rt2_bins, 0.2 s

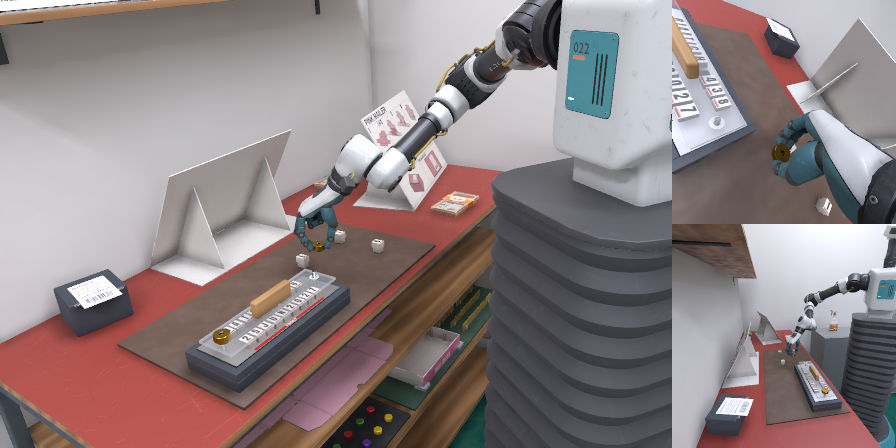R 336 -484 93, -1 0 -100, 90 -44 -1, 22, tips 15 28 124, 24 65 126, 6 66 124, -10 42 56, -22 42 51. Base. Camera 641 618 637, -28 -87 -40, -94 33 -7

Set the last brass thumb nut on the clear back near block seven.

0 139 142 131 128 127 181 235 128 128 128 128 128 128 128 128 128 128 128 128 128 128 128 128 128 128
